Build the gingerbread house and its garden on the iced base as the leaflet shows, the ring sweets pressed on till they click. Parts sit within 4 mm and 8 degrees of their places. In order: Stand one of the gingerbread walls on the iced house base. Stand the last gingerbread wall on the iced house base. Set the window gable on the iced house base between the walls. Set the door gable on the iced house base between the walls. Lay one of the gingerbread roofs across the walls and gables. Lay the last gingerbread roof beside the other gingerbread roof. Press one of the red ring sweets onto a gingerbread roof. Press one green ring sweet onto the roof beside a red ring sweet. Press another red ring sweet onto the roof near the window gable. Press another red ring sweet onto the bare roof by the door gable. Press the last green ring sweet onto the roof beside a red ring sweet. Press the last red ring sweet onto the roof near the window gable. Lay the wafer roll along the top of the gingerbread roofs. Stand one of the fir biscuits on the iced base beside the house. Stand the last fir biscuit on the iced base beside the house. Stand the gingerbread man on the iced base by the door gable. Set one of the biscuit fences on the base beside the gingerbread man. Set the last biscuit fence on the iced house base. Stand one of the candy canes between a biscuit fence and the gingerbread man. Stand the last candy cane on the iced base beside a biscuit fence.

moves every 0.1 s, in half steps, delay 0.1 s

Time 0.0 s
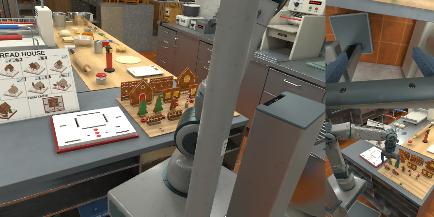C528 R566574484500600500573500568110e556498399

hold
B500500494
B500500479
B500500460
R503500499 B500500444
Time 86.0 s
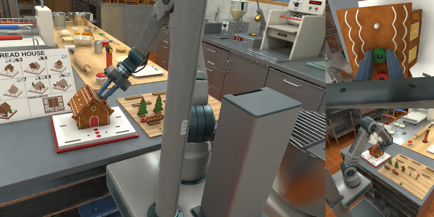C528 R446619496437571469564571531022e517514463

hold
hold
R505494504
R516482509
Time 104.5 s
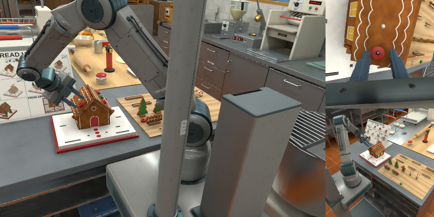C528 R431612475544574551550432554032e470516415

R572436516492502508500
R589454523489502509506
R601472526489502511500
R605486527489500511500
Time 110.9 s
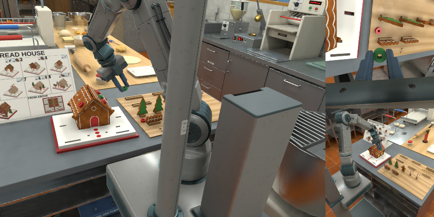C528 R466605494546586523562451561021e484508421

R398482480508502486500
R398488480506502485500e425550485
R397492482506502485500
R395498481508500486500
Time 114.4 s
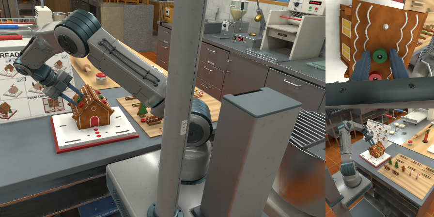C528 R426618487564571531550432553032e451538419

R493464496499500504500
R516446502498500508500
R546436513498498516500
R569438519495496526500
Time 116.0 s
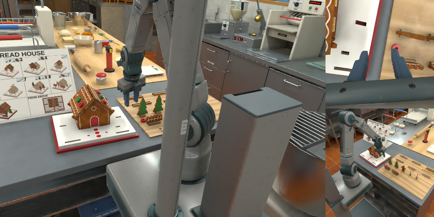C528 R481628498494597522572490569038e503502432

R546554528497496520500e539516577
R539548525498496516500e544518575
R530542519499498510500e539518563
R519528514500498506500e527514543
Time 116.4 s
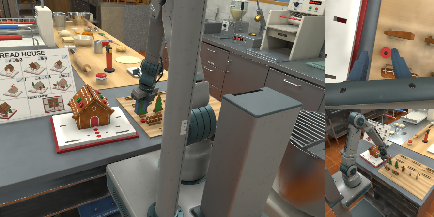C528 R490638503482596520571499570038e511506447

R509514507
hold
hold
hold
R501520498
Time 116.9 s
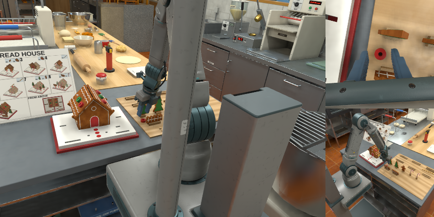C528 R491640504481596520571500571038e513507450

R502538499
R504542501
R502532501
R501516498
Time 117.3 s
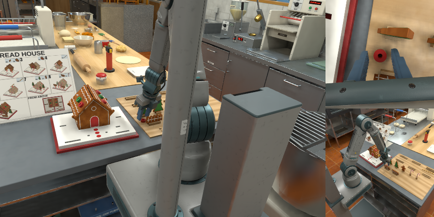C528 R491647504481596520571500571038e517511458

R500504500
R500500500
R500500500500500500478
hold
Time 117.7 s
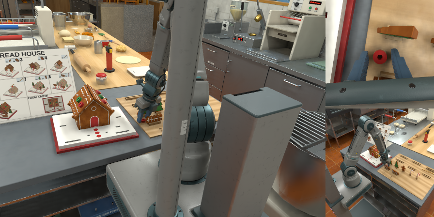C528 R491648504480596520571500571038e517511459

hold
hold
R500496500
R498478499
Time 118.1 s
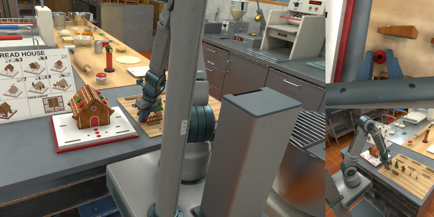C528 R491648504481596520571500571021e517511459

R492456498501500498500
R478438496504498493500
R463430492506496487500e442470409
R453430491507496483500e450474411
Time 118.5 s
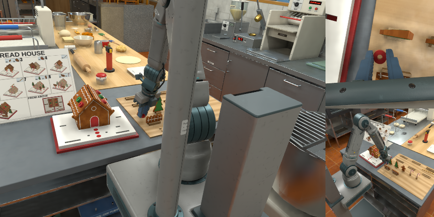C528 R488638503483596521570497571021e507505444

R448434492509496482500e458482420
R441436494509496482500e466488428
R432434491510494480500e472492438
R424432491511494476500e469496446
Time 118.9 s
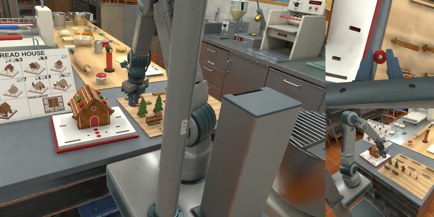C528 R477624502495596526566483573021e500502429

R419436492511494476500e463504454
R415444493511494476500
R410450494509494476500
R407454493509496476500
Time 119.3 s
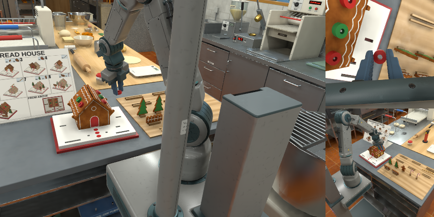C528 R460611500510593534558467574021e491504421

R405464492509494476500
R403472491509494476500
R400484493509494476500
R398498492507494475500
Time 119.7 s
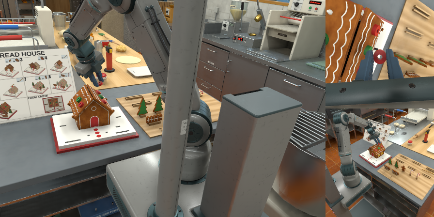C528 R439603499526588540548452573021e476512418

R400516493507494475500
R408532493508496477500
R427548494507496483500
R451554497503496488500
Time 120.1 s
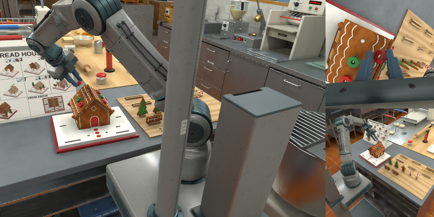C528 R419607497539580546536441572021e458528418

R483544501502498494500
R503530505
hold
R502504501
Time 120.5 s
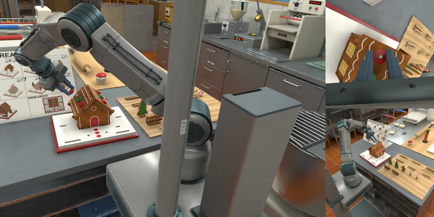C528 R416615498542578547533439572021e454534419

hold
hold
R502500501
R506500500
R511502499
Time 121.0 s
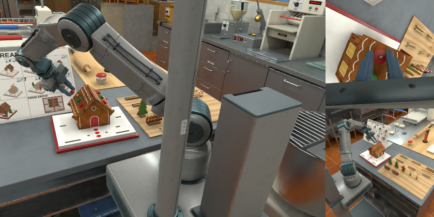C528 R416616498542578547533439572021e454533419

R511502497
R511502497
R511504499498502499500
R510506501
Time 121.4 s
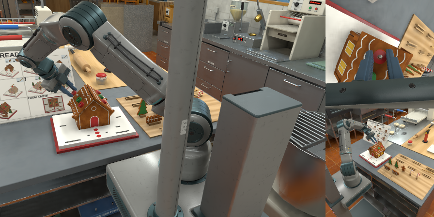C528 R418616497542578547533439572022e455532419

R507508504
R507508504
R507508504
R507508504
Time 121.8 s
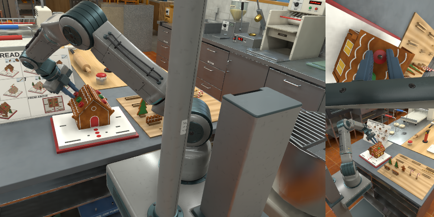C528 R420618498542578546534439572022e455532419

R506506502
hold
R504502501500500500500
R502502501
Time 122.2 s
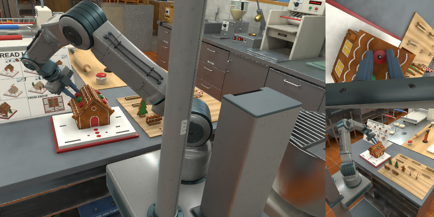C528 R420618498542578547533439572022e455532419

R500500500
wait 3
R500500500500500500510
hold
hold
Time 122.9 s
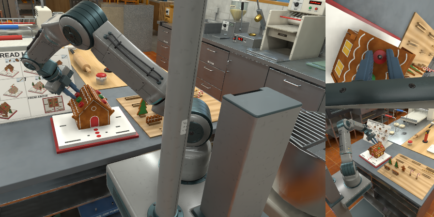C528 R420618498542578547533439572032e455532419

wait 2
R497488495
R494472490
R503448497501504504500
R521428512502510509500
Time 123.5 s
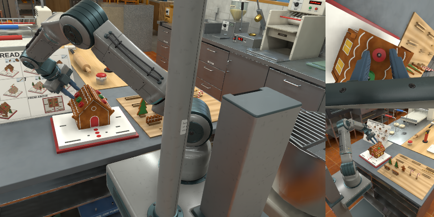C528 R420615497542578547534439572032e457529418

R547432534504518514500
R568452548505526520494
R574478554504530522500
R577492559504530524500
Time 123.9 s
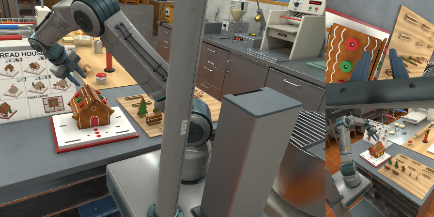C528 R430603504539581543551442564026e466521421

R577502559504530524500
R578506557504532522500
R578510557504532522500
R576514556504532522500
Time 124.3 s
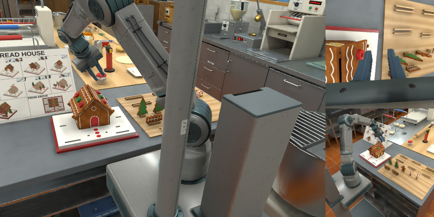C528 R446603516534586537573451548026e472517428

R575518558502532521500
R576520556500532521500
R576520556501534519500e515504542
R576522556501534519500
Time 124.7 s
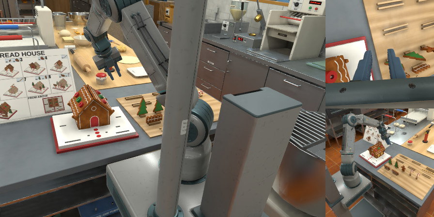C528 R462607528529591531588463528026e477516437

R574524556501534519500
R576524556501534519500
R574524556501534517500
R572526555500534516500
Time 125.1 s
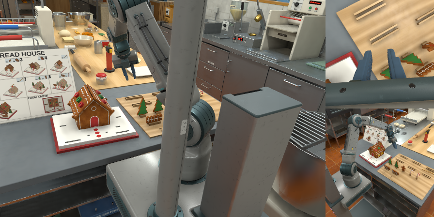C528 R479612539523594525597475504026e481519448

R572528555500534516500
R576528556498534516500
R576528556498534516500
R574528556498536516500
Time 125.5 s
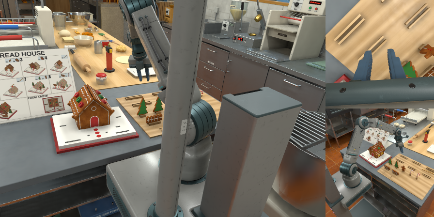C528 R494618551518597519597486479026e487524462

R572528553498536514500
R572528553496536513500
R572530555494536513500
R574532556494536513500
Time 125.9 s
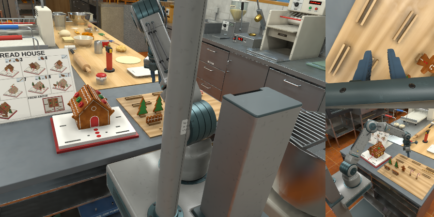C528 R509624562512599512589495454026e496533476

R574532554495536511500
R574532554495536511500
R572532555495536511500
R572534555495536511500
